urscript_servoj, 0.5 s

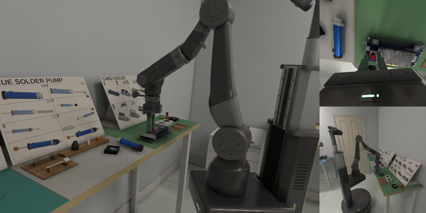R joints 32 21 104 0 55 168, 341 -255 61, 0 0 -100, -34 -94 0, 25. Torso joints 353. Base. Camera 382 706 360, -8 -98 -20, -100 6 8
servoj([0.5627, 0.3637, 1.8187, -0.0006, 0.9578, 2.9252])
rq_move(197)
set_torso([0.353])
set_base([0.000, 0.000, 0.0000])

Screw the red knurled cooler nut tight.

servoj([0.5630, 0.3644, 1.8171, 0.0002, 0.9602, 2.1027])
